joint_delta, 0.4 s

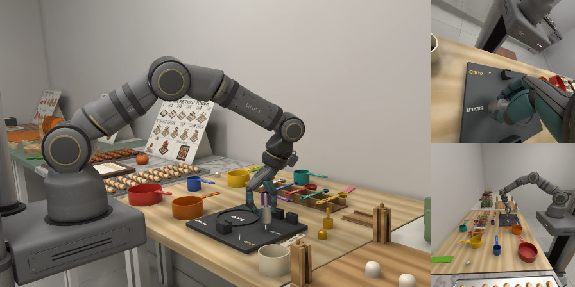R joints 33 52 11 71 0 81 -160, 460 -188 64, 15 -15 -98, -70 69 -21, 20, tips 13 22 104, 18 54 105, 3 55 105. Torso joints 593. Base. Camera -263 -960 444, 59 79 -19, 79 -61 -6

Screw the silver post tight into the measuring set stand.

R494502496506496490510485t501511497i499492497m500495498 B500500500
